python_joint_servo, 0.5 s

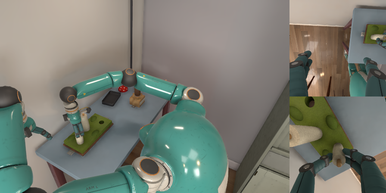R joints 115 17 -81 60 -75 90 96, 491 98 109, -2 -1 -100, -88 48 1, 21, tips 0 -19 145, 12 19 146, -12 20 146. L joints 111 86 -67 93 -69 112 -53, 432 349 280, 1 0 -100, 0 -100 0, 126, tips 0 75 145, 12 -74 147, -12 -74 147. Torso joints 469. Base. Camera -100 548 865, 36 -71 -61, -88 -48 5
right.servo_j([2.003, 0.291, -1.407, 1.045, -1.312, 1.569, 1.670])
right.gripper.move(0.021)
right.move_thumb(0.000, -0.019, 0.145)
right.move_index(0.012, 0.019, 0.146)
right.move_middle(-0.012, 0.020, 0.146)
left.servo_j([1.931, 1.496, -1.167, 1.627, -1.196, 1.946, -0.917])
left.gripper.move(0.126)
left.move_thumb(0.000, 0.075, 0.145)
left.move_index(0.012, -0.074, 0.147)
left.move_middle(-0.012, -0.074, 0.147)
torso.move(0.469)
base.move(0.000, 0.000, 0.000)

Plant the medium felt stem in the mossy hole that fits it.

right.servo_j([1.984, 0.287, -1.418, 1.054, -1.324, 1.549, 1.674])
right.gripper.move(0.006)
right.move_thumb(0.000, 0.000, 0.137)
right.move_index(0.012, 0.004, 0.141)
right.move_middle(-0.012, 0.006, 0.141)
